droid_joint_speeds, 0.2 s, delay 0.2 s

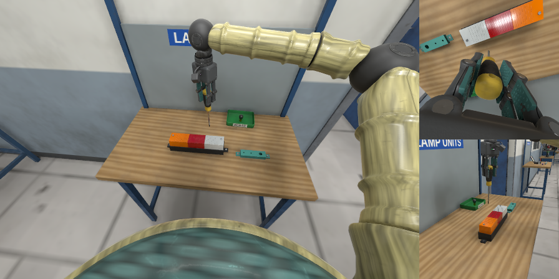R joints 106 20 88 96 -79 -94 112, 717 81 283, 6 -5 -100, 59 81 -1, 32. Torso joints 667. Camera 130 8 655, 68 7 -73, 10 -99 0

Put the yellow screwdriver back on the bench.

[-0.05, -0.41, -0.02, -0.48, -0.23, 0.14, -1.10, 0.79, 0.002]
